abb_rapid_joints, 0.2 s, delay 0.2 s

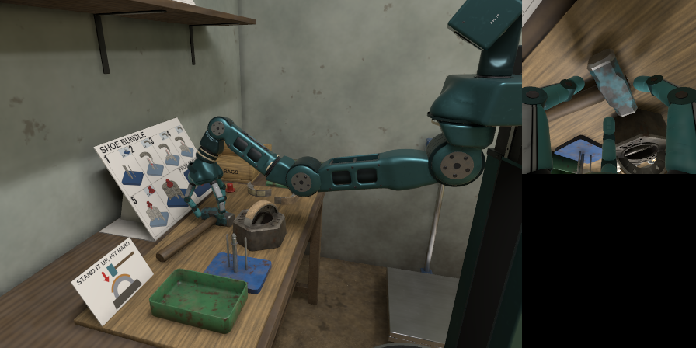R joints 19 70 53 16 -95 162, 657 -161 59, -15 6 -99, -98 -12 14, 73, tips 0 -45 152, 39 22 152, -39 22 152. Torso joints 430. Base. Camera 483 731 501, 3 -94 -35, -100 -3 -2
MoveAbsJ [18.6,70.3,52.8,16.3,-94.7,161.9], vmax, fine, tool0;
g_MoveTo 73.2;
Set_thumb [0.0,-45.2,152.3];
Set_index [38.9,22.5,152.5];
Set_middle [-38.6,22.3,152.4];
Set_torso [430.3];
Set_base [0.0,0.0,0.0];

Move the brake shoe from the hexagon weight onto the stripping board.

MoveAbsJ [18.6,70.9,52.5,16.3,-95.0,162.0], vmax, fine, tool0;
g_MoveTo 72.6;
Set_thumb [0.0,-44.2,152.3];
Set_index [38.5,22.5,152.4];
Set_middle [-38.1,22.5,152.4];
Set_torso [465.6];
Set_base [-0.1,0.0,0.0];
